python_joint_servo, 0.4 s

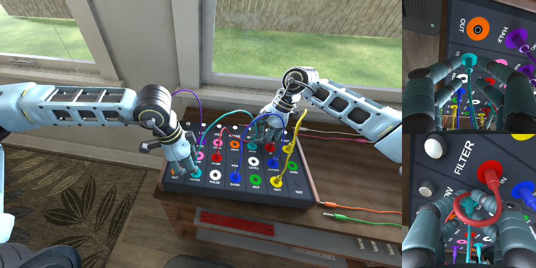R joints 84 32 -84 75 -81 88 12, 533 -120 100, -13 23 -96, -87 -50 0, 1, tips 19 -8 132, 19 10 132, -19 10 131, -19 -10 131. L joints 100 52 -99 129 -86 71 91, 377 94 122, 7 -25 -97, 96 26 0, 19, tips 19 18 131, 19 -17 131, -19 -18 131, -19 18 131. Torso joints 601. Base. Camera 130 14 539, 66 12 -75, 18 -98 0
right.servo_j([1.470, 0.555, -1.463, 1.306, -1.409, 1.536, 0.218])
right.gripper.move(0.001)
right.move_thumb(0.019, -0.008, 0.132)
right.move_index(0.019, 0.010, 0.132)
right.move_middle(-0.019, 0.010, 0.131)
right.move_ring(-0.019, -0.010, 0.131)
left.servo_j([1.747, 0.912, -1.726, 2.247, -1.505, 1.233, 1.593])
left.gripper.move(0.019)
left.move_thumb(0.019, 0.018, 0.131)
left.move_index(0.019, -0.017, 0.131)
left.move_middle(-0.019, -0.018, 0.131)
left.move_ring(-0.019, 0.018, 0.131)
torso.move(0.601)
base.move(0.000, 0.000, 0.000)

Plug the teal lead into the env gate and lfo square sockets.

right.servo_j([1.477, 0.559, -1.464, 1.320, -1.412, 1.542, 0.231])
right.gripper.move(0.020)
right.move_thumb(0.019, -0.017, 0.131)
right.move_index(0.019, 0.018, 0.131)
right.move_middle(-0.019, 0.019, 0.131)
right.move_ring(-0.019, -0.019, 0.132)
left.servo_j([1.748, 0.913, -1.725, 2.251, -1.505, 1.234, 1.596])
left.move_thumb(0.019, 0.017, 0.131)
left.move_ring(-0.019, 0.019, 0.131)
